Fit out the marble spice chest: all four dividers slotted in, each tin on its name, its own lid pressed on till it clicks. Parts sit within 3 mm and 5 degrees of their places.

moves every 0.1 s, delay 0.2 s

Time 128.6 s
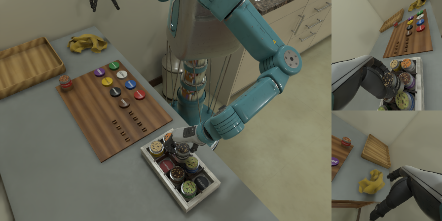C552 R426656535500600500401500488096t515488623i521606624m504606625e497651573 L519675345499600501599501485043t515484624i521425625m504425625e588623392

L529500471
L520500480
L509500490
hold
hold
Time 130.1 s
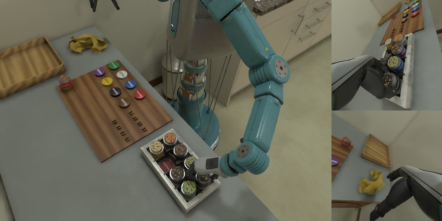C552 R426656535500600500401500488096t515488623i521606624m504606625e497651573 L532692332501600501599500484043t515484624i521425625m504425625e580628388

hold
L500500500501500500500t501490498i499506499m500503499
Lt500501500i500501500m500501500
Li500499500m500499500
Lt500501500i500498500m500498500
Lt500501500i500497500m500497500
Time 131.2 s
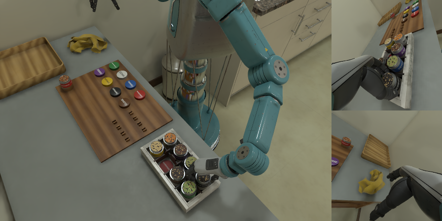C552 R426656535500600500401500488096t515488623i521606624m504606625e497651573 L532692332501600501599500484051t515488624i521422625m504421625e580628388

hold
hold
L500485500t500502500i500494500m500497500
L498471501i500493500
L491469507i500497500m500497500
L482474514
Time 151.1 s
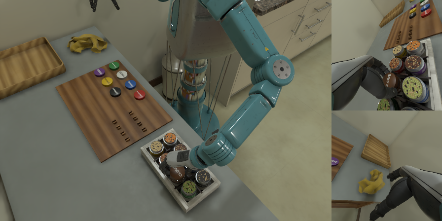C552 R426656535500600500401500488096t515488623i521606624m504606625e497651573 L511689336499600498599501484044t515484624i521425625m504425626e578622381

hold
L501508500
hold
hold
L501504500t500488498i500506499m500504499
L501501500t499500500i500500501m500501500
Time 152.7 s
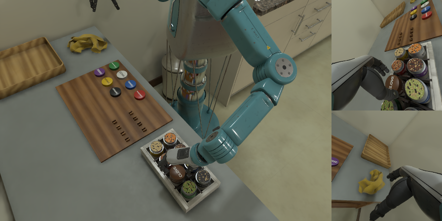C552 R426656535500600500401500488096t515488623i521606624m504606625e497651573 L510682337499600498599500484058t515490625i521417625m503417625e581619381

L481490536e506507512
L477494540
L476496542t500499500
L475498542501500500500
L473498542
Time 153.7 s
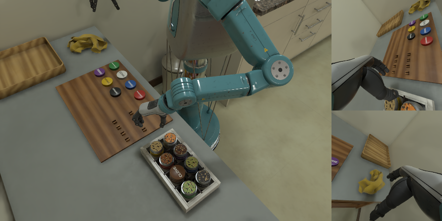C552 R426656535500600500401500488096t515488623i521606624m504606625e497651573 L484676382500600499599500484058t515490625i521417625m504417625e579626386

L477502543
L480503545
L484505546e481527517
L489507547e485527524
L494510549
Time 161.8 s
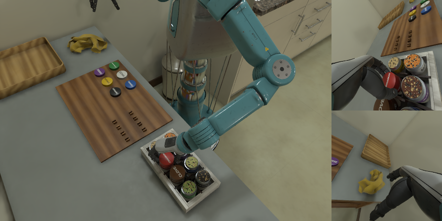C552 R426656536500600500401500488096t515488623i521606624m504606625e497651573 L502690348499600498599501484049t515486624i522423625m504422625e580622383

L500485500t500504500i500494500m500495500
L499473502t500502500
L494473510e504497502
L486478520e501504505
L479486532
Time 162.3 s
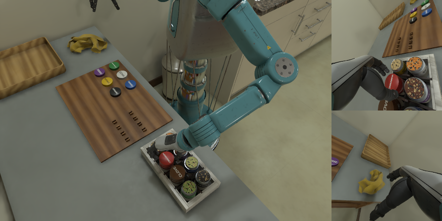C552 R426656535500600500401500488096t515488623i521606624m504606625e497651573 L501682349499600497599501484057t515490624i522417625m504417625e582620383

L474492541501500500500
L471495544
L471497545
L471498545
L471498545501500500500
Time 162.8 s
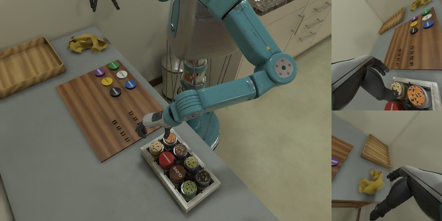C552 R426656535500600500401500488096t515488623i521606624m504606625e497651573 L488677369499600498599500485058t515490624i522417625m504417625e580623383

L471499545
L471499545
L471500545
L471501545501500500500e465528509
L471502545e462530514
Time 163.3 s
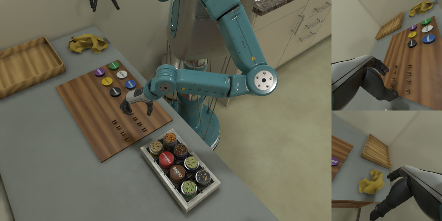C552 R426656535500600500401500488096t515488623i521606624m504606625e497651573 L473676393500600498599500485058t515490624i522417625m504417625e566634383

L471503545e462529518
L471506545e462527523
L471509545501501500500e463524527
L472512544
L474517542
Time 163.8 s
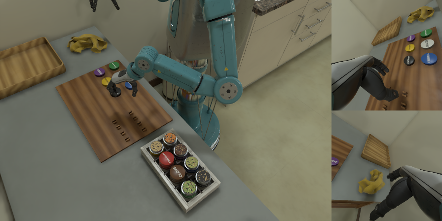C552 R426656535500600500401500488096t515488623i521606624m504606625e497651573 L457678418500600499599500485058t515490624i522417625m504417625e545649394

L476525538
L479532532
L487533521
L494529510
L499518503
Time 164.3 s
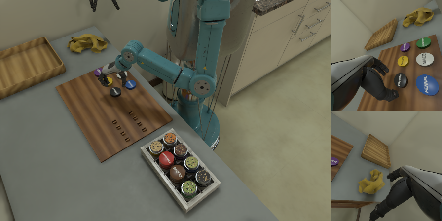C552 R426656536500600500401500488096t515488623i521606624m504606625e497651573 L444693439501600499599499484058t515490624i522417625m504417625e534656409

hold
hold
hold
hold
hold
L500504499
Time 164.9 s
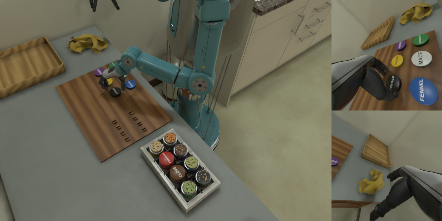C552 R426656535500600500401500488096t515488623i521606624m504606625e497651573 L443697440500600500599500484058t515490624i522417625m504417625e534656410

L499508499501500500500
L499510499
L500510500
L501509501
L500506500
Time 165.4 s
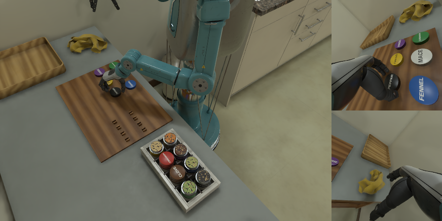C552 R426656535500600500401500488096t515488623i521606624m504606625e497651573 L443701439500600501599500484058t515490624i522417625m504417625e535656410

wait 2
L500500500
hold
Lt500496500i499503500m500502500
Lt500494500i499505500m500505500
Li500505500
Lt500495500i500505500m500505500
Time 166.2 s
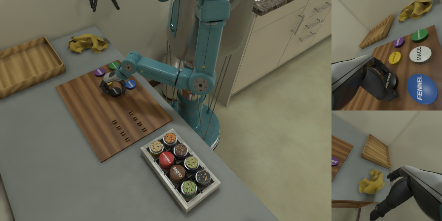C552 R426656535500600500401500488096t515488623i521606624m504606625e497651573 L443703439500600501599500484053t515487624i521419625m504419625e535656410

Lt500496500i500505500m500505500
Lt501500500i500501500m499500500
Lt501493499i500503499m500501499
Lt501485498i500508499m500503499
Lt501481497i500511499m500505499
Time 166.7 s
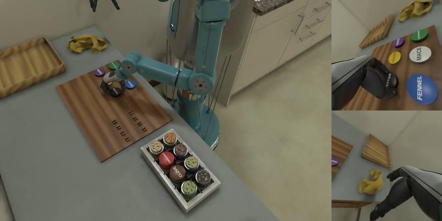C552 R426656535500600500401500488096t515488623i521606624m504606625e497651573 L443703439500600501599500484047t515485624i521423625m504422625e535656410

hold
Lt501482497i499513498m500508499
hold
hold
L503486496
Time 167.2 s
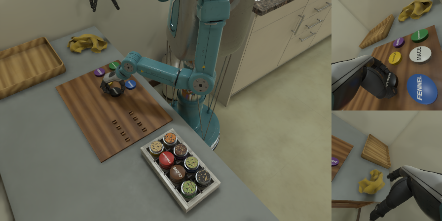C552 R426656535500600500401500488096t515488623i521606624m504606625e497651573 L443703439500600501599500484045t515483624i521423625m504423625e535656410

L508471491
L517467480
L526471469
L531478463
L534484460
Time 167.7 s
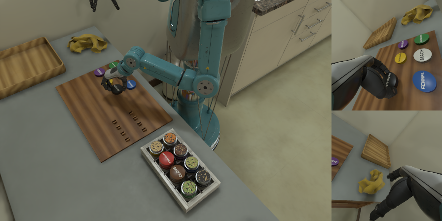C552 R426656536500600500401500488096t515488623i521606624m504606625e497651573 L450690431500600501599500484045t515483624i521424625m504423625e541653402

L535489459
L535493458
L535495458e541467477
L535496458e540464482
L536498458e538461484
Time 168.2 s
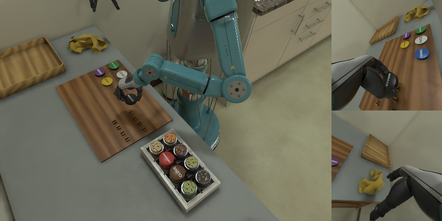C552 R426656535500600500401500488096t515488623i521606624m504606625e497651573 L469684409500600501599500484044t515483624i521424625m504423625e562638385

L536500458499499500500e535459487
L535501458e531459491
L535501457e528467500
L536500457e526481512
L536500457e524495521
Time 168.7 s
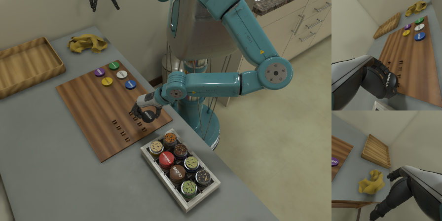C552 R426656535500600500401500488096t515488623i521606624m504606625e497651573 L490683383499600500599501485044t515483624i521424625m504423625e581617380

L536501458t500481497e519506525
L536501458e512513525
L536500458e505519524
L536500459e498522519
L536501459e495516509
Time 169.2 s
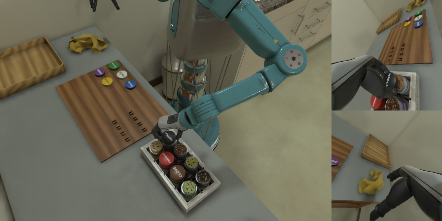C552 R426656535500600500401500488096t515488623i521606624m504606625e497651573 L508683362499600500599501485045t514483624i521424625m504423625e590620392

L535501459e494505497
L535501458
L534501459
L529500465
L522500474
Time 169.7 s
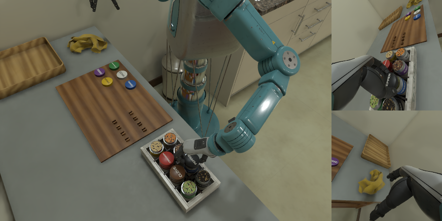C552 R426656535500600500401500488096t515488623i521606624m504606625e497651573 L527684340499600501599501485044t514483624i521424625m504423625e587623391

L512500486
L503500495
hold
hold
L500504500499500499500t502479496i500513498m501508498
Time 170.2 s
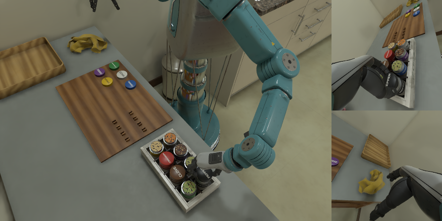C552 R426656535500600500401500488096t515488623i521606624m504606625e497651573 L533684332499600500599501485044t514483624i521424625m504423625e585622388

L500509500498500500500t502478495i499514497
L499510500t502477495
L500509501
L500509500
L500509500
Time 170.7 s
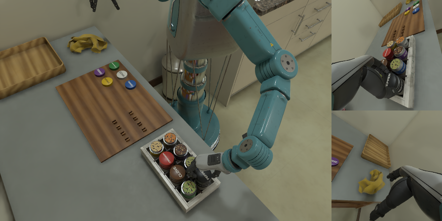C552 R426656535500600500401500488096t515488623i521606624m504606625e497651573 L533688332499600498599500485044t514483624i521424625m504423625e584623388

L500508500
L500509500
L501509500
L501508500
hold
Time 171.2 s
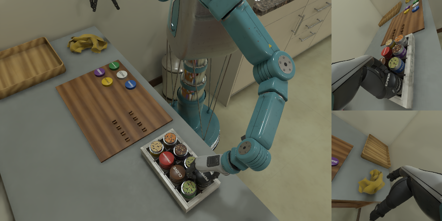C552 R426656536500600500401500488096t515488623i521606624m504606625e497651573 L532690332499600498599501485044t514484624i521425625m504424625e583624388

hold
L501504500t501488498i500507499m500504499
L501501500t499500500i500501500m500501500
Lt500501500i500499500m500499500
Lt500501500i500498500m500498500
Lt500501500i500498500m500498500
Lt500502500i500498500m500498500
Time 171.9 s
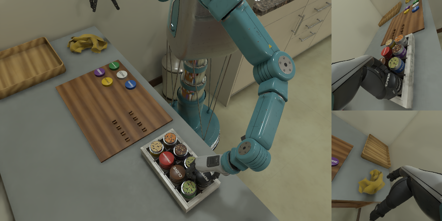C552 R426656536500600500401500488096t515488623i521606624m504606625e497651573 L533690332499600498599500485048t514486624i521423625m504422625e583624388

L500498500t500503500i500498500m500497500
L500486500t500504500i500496500m500496500
L499474501t501503500
L496470506
L491473514e510496508
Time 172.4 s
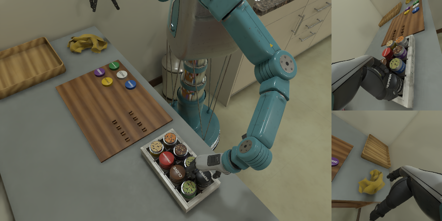C552 R426656535500600500401500488096t515488623i521606624m504606625e497651573 L533684332500600498599500485056t514489624i521418625m504417625e585622389

L483480524e507505514
L476486532
L471490537i500499501
L469493539
L467495539501500500500
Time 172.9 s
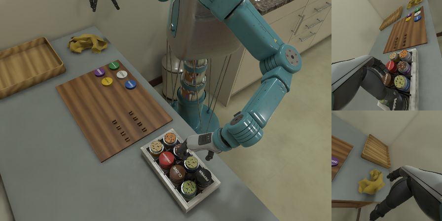C552 R426656535500600500401500488096t515488623i521606624m504606625e497651573 L522674346500600498599500485058t515490624i521417625m504417625e590623395

L465497537
L464498537
L464499537
L464499537
L464499536
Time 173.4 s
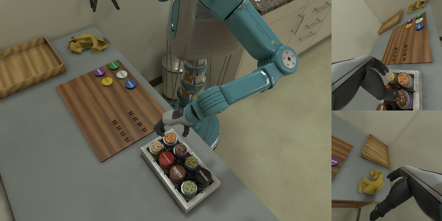C552 R426656535500600500401500488096t515488623i521606624m504606625e497651573 L504672367500600498599499485058t515490624i521416626m504417625e588626397

L464500536
L464500537
L465500538e476515490
L466500539e472516491
L468500540501500500500e469520497
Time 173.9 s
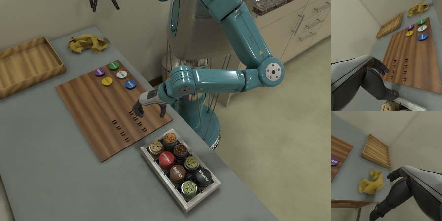C552 R426656535500600500401500488096t515488623i521606624m504606625e497651573 L484672387500600498599499485058t515490624i521416626m504417625e577634393

L469500540e467522503
L472501542e467522508
L475503544e469522513
L480505547e473522520
L486506549e478520526
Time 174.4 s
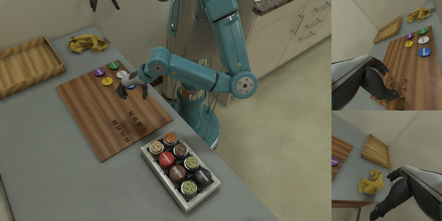C552 R426656535500600500401500488096t515488623i521606624m504606625e497651573 L468673410501600499599499485058t515490624i521416626m504417625e559646395

L491509552e485518531
L494513553501501500500e490515535
L495518551e494512536
L494523547e496510534
L492530539e496506522
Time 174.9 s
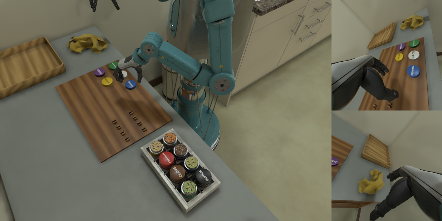C552 R426656535500600500401500488096t515488623i521606624m504606625e497651573 L463679438501600499599499485058t515490624i521416626m504417625e551655412

L491535529e494503507
L493534517e497501500
L497529507
L499516502
hold
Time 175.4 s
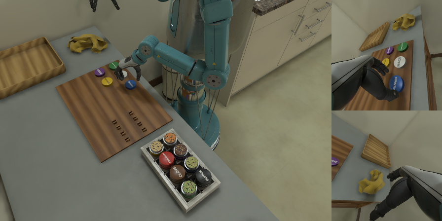C552 R426656535500600500401500488096t515488623i521606624m504606625e497651573 L460697451501600499599499484058t515490624i521416626m504417625e549657419

L500501500
hold
L500501499
L500504499
L500507499500500501500
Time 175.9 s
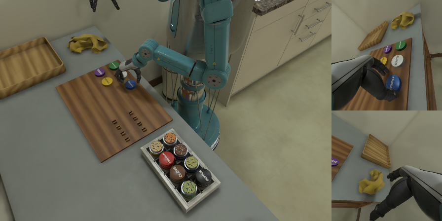C552 R426656535500600500401500488096t515488623i521606624m504606625e497651573 L459697452501600500599499484058t515490624i521416626m504417625e549657419

L500510500
L500511500
L500508500
L500505500
L500503500
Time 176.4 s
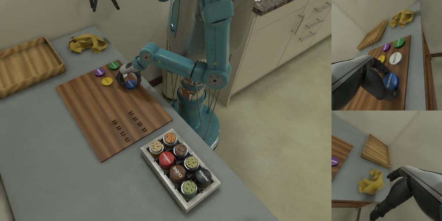C552 R426656535500600500401500488096t515488623i521606624m504606625e497651573 L459702451500600500599500484058t515490624i521416626m504417625e550657419

hold
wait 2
Lt500495500i500504500m500505501
hold
Lt500495500i500504499m500505500
Lt500496500i500505500m500505500
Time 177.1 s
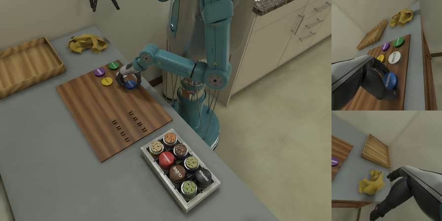C552 R426656535500600500401500488096t515488623i521606624m504606625e497651573 L459703451500600500599500484052t515487624i521419626m504420626e550657419

Lt500496500i500505500m500506500
Lt500501500i500505500m500500499
Lt500496499i500502499m500501499
Lt500488499i500505499m500503499
Lt501481497i500509498m500506499
Lt501481497i500511498m500507499
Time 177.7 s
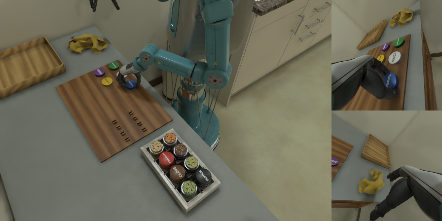C552 R426656535500600500401500488096t515488623i521606624m504606625e497651573 L459703451500600500599500484046t515485624i521424625m504423625e550657419

Lt501481496i500512498m500508498
Lt501481497
hold
Li499512498
hold
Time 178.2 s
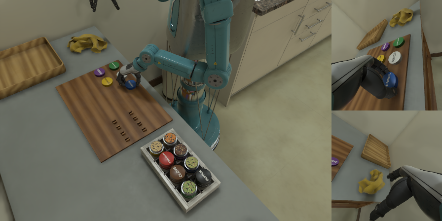C552 R426656535500600500401500488096t515488623i521606624m504606625e497651573 L459703451500600500599500484044t515484624i521424625m504424625e550657419

L501492498
L504479494
L509471484
L515469471
L521474462
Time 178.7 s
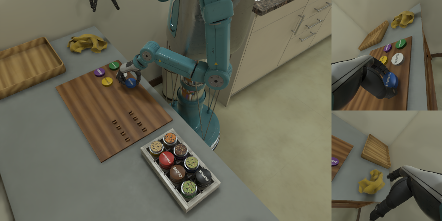C552 R426656536500600500401500488096t515488623i521606624m504606625e497651573 L461695448500600500599500484044t515484624i521424625m504424625e551656416

L523481456
L524487453
L525491453
L526494453
L527496454
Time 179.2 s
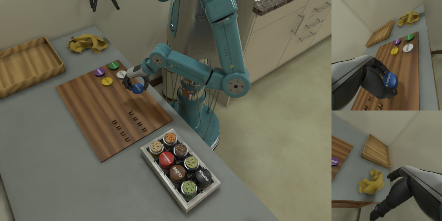C552 R426656535500600500401500488096t515488623i521606624m504606625e497651573 L475685422500600500599500484044t515484624i521424625m504424625e565643395

L528497454
L528499454
L529500454
L529501455e523459492
L529501455500500499500e522470502
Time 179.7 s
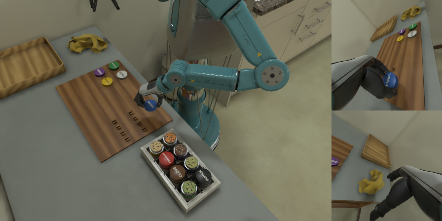C552 R426656535500600500401500488096t515488623i521606624m504606625e497651573 L489684399500600500599500484044t515484624i521424625m504424625e581618381

L529501454e520479508
L530500454e518486512
L530500454e516496516
L529500454e512508519
L529500455e507519521
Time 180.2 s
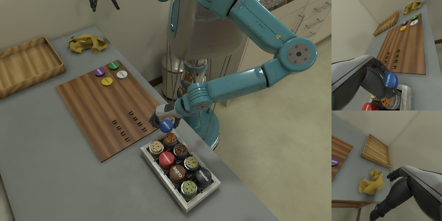C552 R426656535500600500401500488096t515488623i521606624m504606625e497651573 L506684372500600500599500484044t515484624i521424625m504424625e591607385

L529500455e501525519
L528501455e494528514
L525501459e489527508
L520501467e487523503
L514501479e490515501
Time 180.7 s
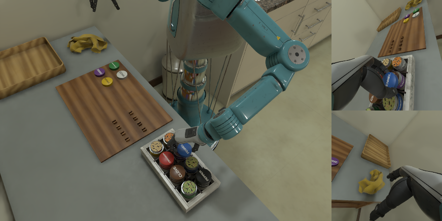C552 R426656535500600500401500488096t515488623i521606624m504606625e497651573 L520684350499600501599501484044t515484624i521424625m504424625e590620393

L506500491
hold
hold
hold
L499504500499499500500t502478496i499514498m501509498
